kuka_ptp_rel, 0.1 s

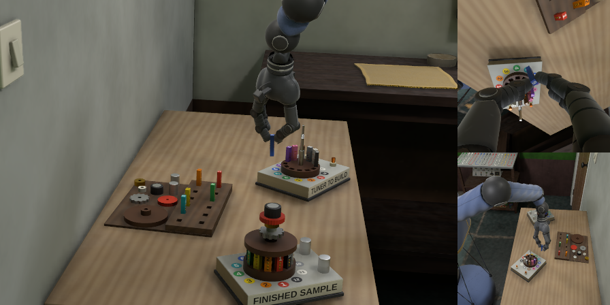R joints 128 16 -131 109 -71 23 -148, 718 -146 152, 1 -30 -95, 75 -63 20, 15, tips 0 -13 176, 15 11 179, -15 39 178. Torso joints 565. Base. Camera 789 1602 718, 2 -94 -33, -100 -3 4

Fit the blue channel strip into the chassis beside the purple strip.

PTP_REL {A1 -0.11, A2 1.07, A3 -0.49, A4 1.26, A5 -0.09, A6 -0.82, A7 0.65}
GRIP(0.8)
